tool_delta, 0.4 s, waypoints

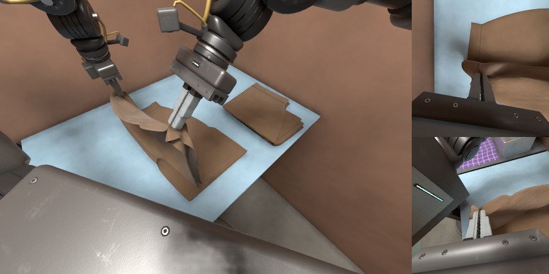R -57 218 196, -52 75 -42, -63 0 77, 3. L -296 321 421, -4 100 9, 63 10 -77, 4. Base. Head 17 54. Camera 1349, 0 81 58, 100 0 0

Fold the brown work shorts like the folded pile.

R440501476501510500498 L537500514502490500498 B500500500 E500500
